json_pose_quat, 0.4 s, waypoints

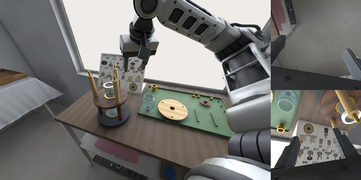R 427 -226 328, 43 -9 -90, 21 98 0, 62. L 307 274 471, 0 -1 -100, -34 94 -1, 110. Base. Head -31 35. Camera 116 -45 465, 71 -42 -57, -51 -86 0
{"right": {"position": [0.427, -0.226, 0.328], "rotation": [0.225, 0.105, 0.969, -0.022], "gripper": 0.062}, "left": {"position": [0.307, 0.274, 0.471], "rotation": [0.000, -0.172, 0.985, -0.004], "gripper": 0.110}, "base": [0.000, 0.000, 0.000], "head": [-0.536, 0.603]}

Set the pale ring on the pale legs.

{"right": {"position": [0.398, -0.303, 0.272], "rotation": [0.183, 0.113, 0.976, -0.020], "gripper": 0.094}}
